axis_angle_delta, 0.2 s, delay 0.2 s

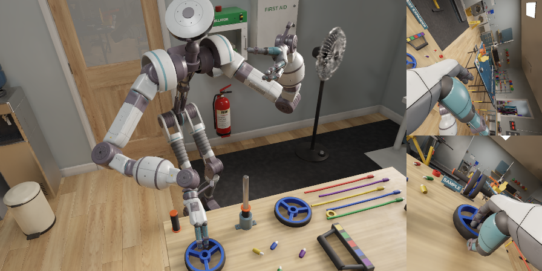R 758 -408 789, 29 -13 -95, 86 -41 32, 32, tips 21 32 153, 30 85 155, 6 85 154. L 608 18 1387, -14 -98 12, -88 18 43, 119, tips 21 14 152, 30 -130 154, 6 -130 154. Base. Camera 1427 -756 1774, -72 43 -54, 55 83 -8

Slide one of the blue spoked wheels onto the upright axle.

right position: 0.5 -0.2 -0.2; rotation: -0.80 -0.54 -0.26 0.3; gripper: 2.4; thumb: 0.1 0.2 0.0; index: 0.0 -0.6 0.0; middle: 0.0 -0.5 0.0
left position: 2.2 0.6 -3.5; rotation: 0.82 0.20 0.54 4.8
base: 0.0 0.0 0.0
